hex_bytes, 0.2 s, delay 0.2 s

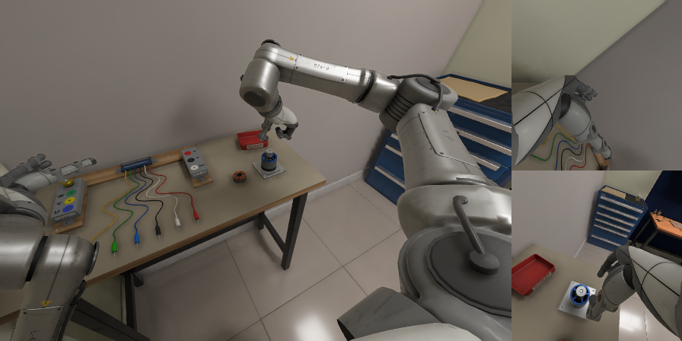R 58 358 567, -21 95 24, 91 10 40, 26, tips 15 22 122, 17 80 124, 7 47 80, -11 43 72. L -408 271 338, 15 9 98, 98 -15 -14, 104, tips 9 10 133, 25 -112 135, 7 -113 135, -11 -113 131. Base. Head -27 41. Camera 509, 0 66 75, 100 0 0

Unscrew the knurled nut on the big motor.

8657F188876C6F18C8C11800800800800800800800800800800800800800800800800800800000800800800800800800800800800800800800800800800800800
